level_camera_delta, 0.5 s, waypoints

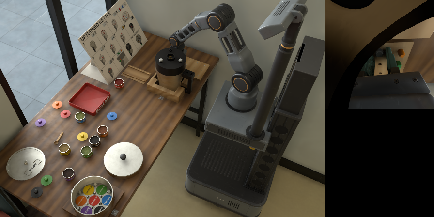R 81 1389 1428, 0 100 0, -94 0 34, 28. Base. Camera 1420, 0 78 62, 100 0 0

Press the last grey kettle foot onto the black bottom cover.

R500500500500500500472 B500500500
